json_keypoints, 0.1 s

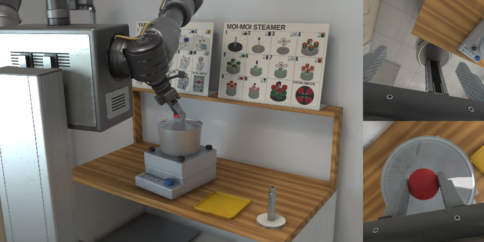R 517 -151 274, 37 -34 -87, -67 -74 0, 44. L 559 297 590, 0 0 -100, 0 -100 0, 110. Camera -965 -808 703, 88 39 -27, 39 -92 -3
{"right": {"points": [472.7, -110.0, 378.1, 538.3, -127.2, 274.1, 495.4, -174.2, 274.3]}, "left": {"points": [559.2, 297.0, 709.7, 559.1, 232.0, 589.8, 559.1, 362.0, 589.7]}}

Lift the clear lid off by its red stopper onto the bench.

{"right": {"points": [472.7, -110.1, 380.9, 535.2, -130.7, 277.0, 498.8, -170.6, 277.1]}, "left": {"points": [559.2, 297.0, 709.7, 559.3, 232.0, 589.8, 559.1, 362.0, 589.7]}}
